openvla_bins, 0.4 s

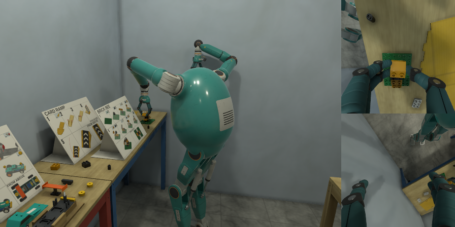R 220 -333 2009, -2 97 25, -65 17 -74, 126, tips 0 -75 146, 12 74 147, -12 74 147. L -204 2 1895, -2 97 24, -96 -9 28, 26, tips 0 22 145, 12 -21 146, -12 -21 146. Base. Camera 568, 2 -97 -26

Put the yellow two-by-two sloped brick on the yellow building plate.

128 128 128 128 128 128 255 128 128 128 128 128 128 128 128 128 135 129 136 128 122 125 23 128 128 128 128 128 128 128 128 128 128 128 128
